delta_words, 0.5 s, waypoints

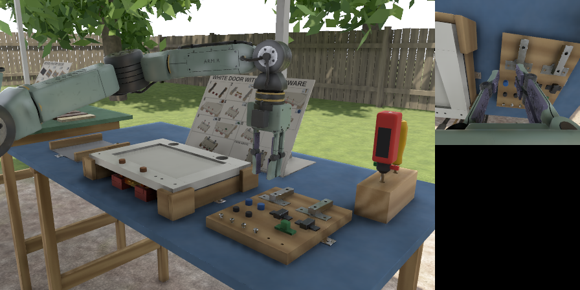R 108 266 803, -3 100 -2, 79 1 -61, 32. Base. Camera 360, 0 26 97, 100 0 0

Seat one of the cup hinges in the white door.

R right 31 down 43 near 9 cw 7 B500500500
